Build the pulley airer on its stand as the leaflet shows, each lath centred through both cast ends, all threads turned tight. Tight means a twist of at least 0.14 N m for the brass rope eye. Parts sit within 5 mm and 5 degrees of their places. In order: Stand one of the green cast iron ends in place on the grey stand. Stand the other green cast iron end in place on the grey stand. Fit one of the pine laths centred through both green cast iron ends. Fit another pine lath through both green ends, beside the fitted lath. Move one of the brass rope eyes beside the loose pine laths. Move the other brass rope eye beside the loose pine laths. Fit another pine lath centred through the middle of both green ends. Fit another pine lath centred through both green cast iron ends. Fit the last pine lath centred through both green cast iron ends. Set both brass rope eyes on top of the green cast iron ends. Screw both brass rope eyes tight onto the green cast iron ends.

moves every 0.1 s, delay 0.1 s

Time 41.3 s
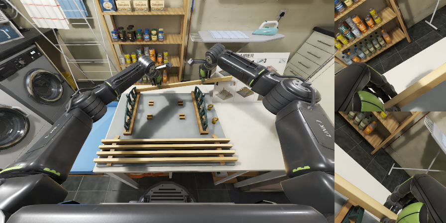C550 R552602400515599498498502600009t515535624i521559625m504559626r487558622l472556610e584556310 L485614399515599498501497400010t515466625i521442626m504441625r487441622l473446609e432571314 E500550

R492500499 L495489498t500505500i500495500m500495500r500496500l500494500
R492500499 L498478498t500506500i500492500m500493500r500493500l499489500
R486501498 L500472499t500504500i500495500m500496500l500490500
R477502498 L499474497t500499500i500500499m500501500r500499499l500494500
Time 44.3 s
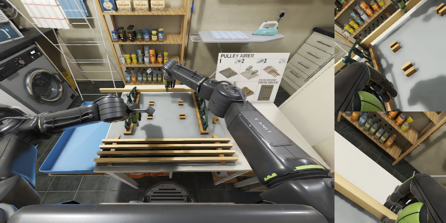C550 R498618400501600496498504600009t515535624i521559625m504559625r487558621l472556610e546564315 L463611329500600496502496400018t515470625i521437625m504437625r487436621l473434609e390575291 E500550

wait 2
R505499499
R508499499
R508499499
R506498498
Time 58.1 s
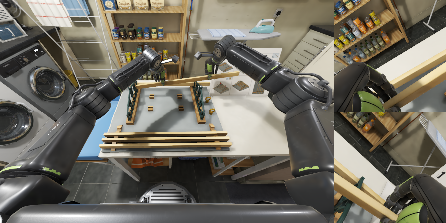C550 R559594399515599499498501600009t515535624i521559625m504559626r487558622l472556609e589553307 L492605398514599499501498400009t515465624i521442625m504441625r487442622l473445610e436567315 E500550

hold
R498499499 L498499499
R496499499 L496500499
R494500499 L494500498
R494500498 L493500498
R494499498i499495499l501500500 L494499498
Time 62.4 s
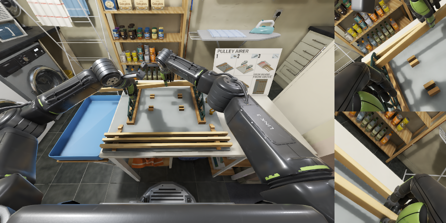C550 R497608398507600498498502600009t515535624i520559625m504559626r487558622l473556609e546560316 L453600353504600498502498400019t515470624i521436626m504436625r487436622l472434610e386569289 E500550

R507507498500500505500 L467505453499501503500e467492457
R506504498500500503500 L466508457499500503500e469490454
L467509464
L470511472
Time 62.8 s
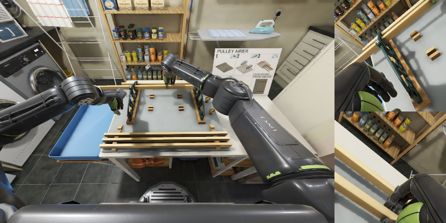C550 R498612398501600498497502600009t515535624i520559625m504559626r487558622l473556609e550562316 L438603334500600497502497400019t515470624i521436626m504436625r487436622l472434610e372565269 E500550

L478508481
L486506488
L494502495
L499500498
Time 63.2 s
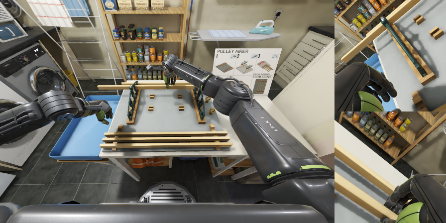C550 R499612399500600498497502600009t515535624i520559625m504559626r487558622l473556609e550562316 L429606328500600497502497400019t515470624i521436626m504436625r487436622l472434610e368562259 E500550

hold
hold
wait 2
R502499499 L502499499
L503499500
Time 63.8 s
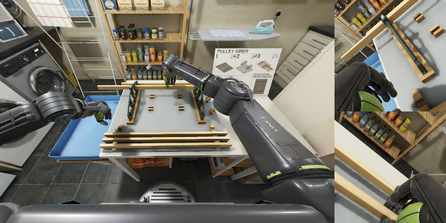C550 R499612399500600498497502600009t515535624i520559625m504559626r487558622l473556609e550562316 L429606327500600497502497400019t515470624i521436626m504436625r487436622l472434610e368562258 E500550

hold
hold
R502498498
hold
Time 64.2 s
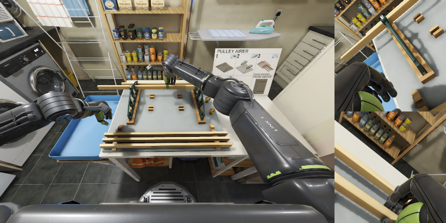C550 R499612398500600498497502600009t515535624i520559625m504559626r487558622l473556609e550562316 L430606328500600496502496400019t515470624i521436626m504436625r487436622l472434610e368562259 E500550

R503498499t500513496i500496499
R505498499
R506498499
R506498499
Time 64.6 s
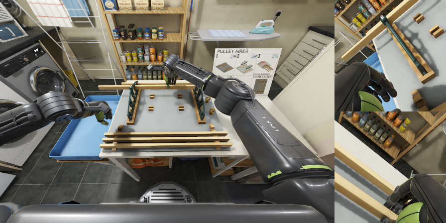C550 R500611399501600498498502600009t515535624i521559625m504559626r487558622l473556609e552562316 L430606328500600496502496400019t515470624i521436626m504436625r487436622l472434610e368562259 E500550

R505498498
R506499498500501499500
R506499499
R506499499
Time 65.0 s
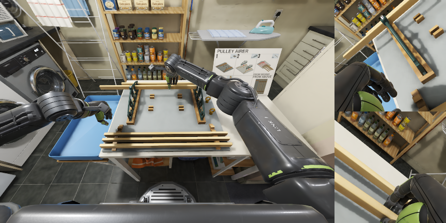C550 R502611398501600498498502600009t515535624i521559625m504559626r487558622l473556609e553562316 L430606328500600496502496400019t515470624i521436626m504436625r487436622l472434610e368562259 E500550

R508498499
R509499499
R507499499
R504499499
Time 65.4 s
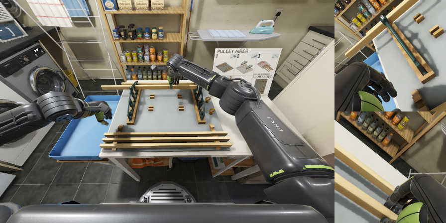C550 R505612399501600498498502600009t515535624i521559625m504559626r487558622l473556609e556562316 L430606328500600496502496400019t515470624i521436626m504436625r487436622l472434610e368562259 E500550

hold
hold
R512498499e510496499
R524498499
R538499499500500501500
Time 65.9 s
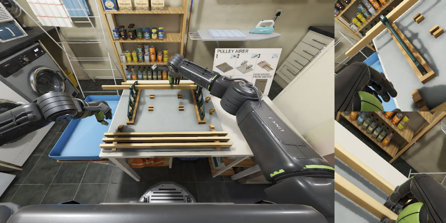C550 R508611399502600498498502600009t515535624i521559625m504559626r487558622l473556609e561561316 L430606328500600496502496400019t515470624i521436626m504436625r487436622l472434610e368562259 E500550

R545499499
R544499499
R536499499
R524499499
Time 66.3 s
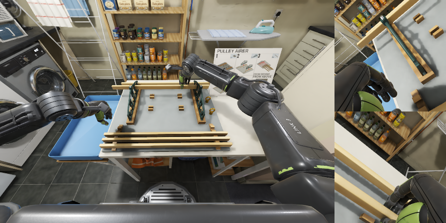C550 R525611399501600498498502600009t515535624i521559625m504559626r487558622l473556609e574563313 L430606328500600497502497400019t515470624i521436626m504436625r487436622l472434610e368562259 E500550

R513499499t500509497i500497499m500498499
R506499499t500503499i500499500m500499500r500499499
Rt500499500i500501500m500501500r500501500l500501500
Rt500497500i500503500m500503500r500504500l500504500
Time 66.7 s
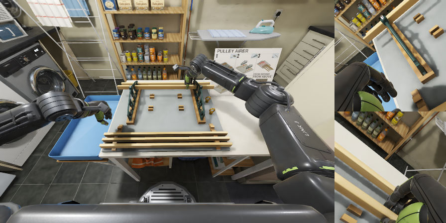C550 R530611399501600498498502600010t515535624i521559626m504559626r487558622l473556609e576563313 L429606328500600496502496400019t515470624i521436626m504436625r487436622l472434610e368562259 E500550

Rt500495500i500505500m500506500r500505500l500506500
Rt500495500i500505500r500506500l500507500
Rm500503500l500508500
Rt500499500
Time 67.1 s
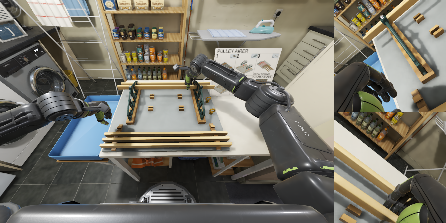C550 R530611399501600498498502600021t515529624i521564626m504565626r487564622l473563609e576563313 L429606328500600496502496400019t515470624i521436626m504436625r487436622l472434610e368562259 E500550

hold
hold
R500497499
R500490499
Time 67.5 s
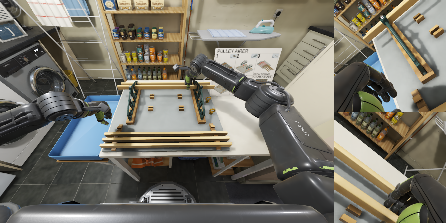C550 R530611399501600498498502600022t515529624i521565626m504565626r487566622l473567609e576563313 L429606328500600496502496400019t515470624i521436626m504436625r487436622l472434610e368562259 E500550

R501482499
R501479499
R501479498t500495500i500505500m500505500r500505500l500505500
R503481494e505490499
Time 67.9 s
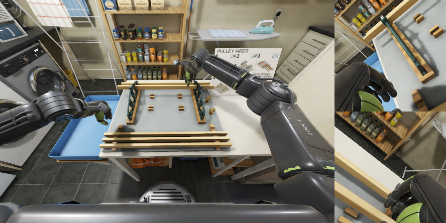C550 R530604399501600498498502600023t515528624i521566626m504566626r487567622l473568609e577559313 L429606328500600496502496400019t515470624i521436626m504436625r487436622l472434610e368562259 E500550

R506482490t500495500e511489497
R516481487501500500500
R527478485
R540482486501500501500
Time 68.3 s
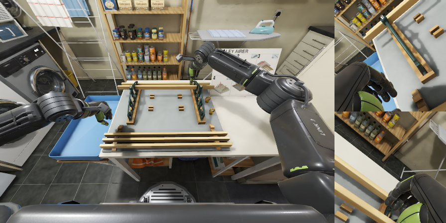C550 R536596394501600500498500600032t515523624i521570626m504570626r487571622l473572609e585556310 L429607328500600496502496400019t515470624i521436626m504436625r487436622l472434610e368562259 E500550

R549490488
R551502488
R548513487e532506479
R537526486500499500500e528511478
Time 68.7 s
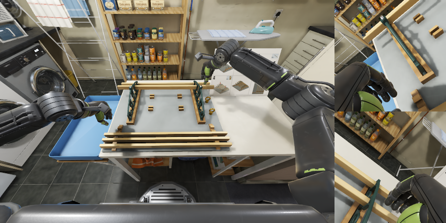C550 R556596389500600500498500600032t515523624i521570626m504570626r487571622l473572609e600557301 L429606328500600496502496400019t515470624i521436626m504436625r487436622l472434610e368562259 E500550

R525533486501498500500e521514482
R514536488500498500500
R506534491500498500500
R501524495
